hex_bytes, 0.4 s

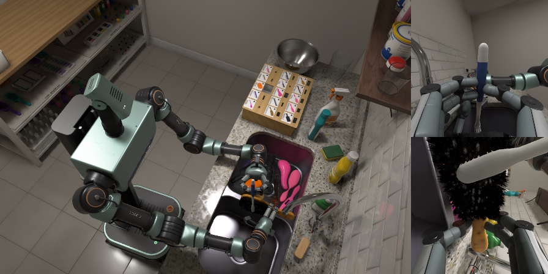R 333 1203 420, 50 37 78, 15 -93 35, 21, tips 0 -21 145, 12 20 146, -12 15 146. L 233 1085 451, -24 -27 -93, -96 20 19, 7, tips 0 14 129, 12 -10 130, -12 -9 131. Base. Camera 2193, 3 84 55, 100 -4 0

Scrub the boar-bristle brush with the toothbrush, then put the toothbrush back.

7F87FC800800800800F2D80080080080080080080080080079D80A820800800800FFF800800800800800800800800800800800800
